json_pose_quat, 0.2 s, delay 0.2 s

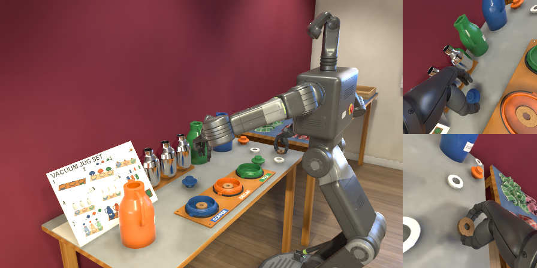R 346 -432 19, 0 0 -100, 97 -26 0, 43, tips 15 16 124, 23 75 125, 7 74 125, -10 40 60, -21 39 55. L 480 179 165, 0 0 -100, -87 50 0, 56, tips 15 -11 124, 24 -82 125, 6 -82 126, -10 -40 66, -22 -39 59. Base. Camera -417 1425 811, 56 -76 -33, -81 -59 -2
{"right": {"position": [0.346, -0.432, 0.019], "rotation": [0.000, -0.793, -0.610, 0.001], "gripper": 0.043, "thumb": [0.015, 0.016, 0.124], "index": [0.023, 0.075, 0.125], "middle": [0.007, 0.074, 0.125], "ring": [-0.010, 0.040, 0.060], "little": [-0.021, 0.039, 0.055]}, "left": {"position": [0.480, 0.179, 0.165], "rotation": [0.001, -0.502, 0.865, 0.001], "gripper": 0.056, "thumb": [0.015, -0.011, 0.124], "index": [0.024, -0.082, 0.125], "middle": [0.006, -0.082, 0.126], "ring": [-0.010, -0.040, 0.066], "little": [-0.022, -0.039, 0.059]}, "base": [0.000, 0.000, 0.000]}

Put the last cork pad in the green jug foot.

{"right": {"position": [0.348, -0.409, 0.052], "rotation": [0.000, -0.787, -0.617, 0.001], "gripper": 0.029, "thumb": [0.015, 0.024, 0.124], "index": [0.023, 0.070, 0.124], "middle": [0.007, 0.070, 0.124], "ring": [-0.010, 0.042, 0.058], "little": [-0.021, 0.040, 0.053]}, "left": {"rotation": [0.000, -0.502, 0.865, 0.001], "thumb": [0.016, -0.011, 0.124], "index": [0.024, -0.081, 0.125], "little": [-0.021, -0.040, 0.058]}}
